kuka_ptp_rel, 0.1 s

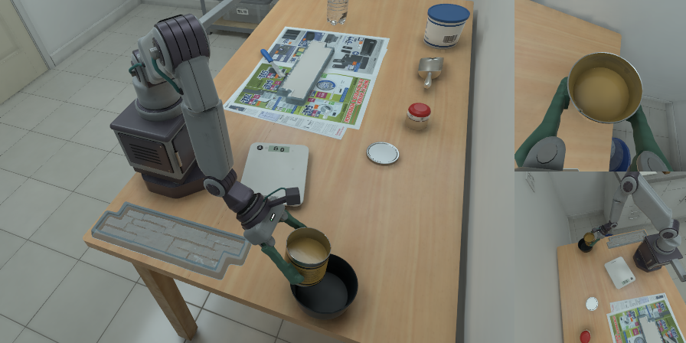R joints 38 54 123 -35 -45 -3, 428 -225 119, 73 -6 -68, -2 -100 6, 83. Camera 532 -579 750, -31 61 -73, 92 38 -8

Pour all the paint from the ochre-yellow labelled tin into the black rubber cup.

PTP_REL {A1 0.71, A2 -0.09, A3 -1.81, A4 0.54, A5 2.60, A6 -1.16}
GRIP(69.0)
